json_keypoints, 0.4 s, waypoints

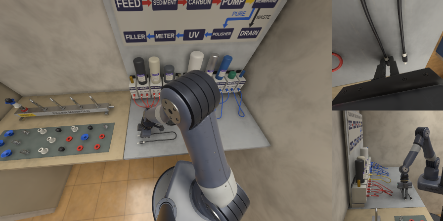R 211 433 15, -19 30 -93, -85 -53 0, 13. Base. Head 23 54. Camera 7 184 678, 54 23 -81, 39 -92 0
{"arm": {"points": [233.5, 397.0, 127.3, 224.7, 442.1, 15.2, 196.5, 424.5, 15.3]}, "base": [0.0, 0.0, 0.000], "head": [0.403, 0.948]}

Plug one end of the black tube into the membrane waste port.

{"arm": {"points": [266.5, 379.5, 194.5, 252.3, 421.5, 82.5, 235.0, 410.7, 82.5]}, "base": [0.5, 0.3, 0.000], "head": [0.400, 0.946]}
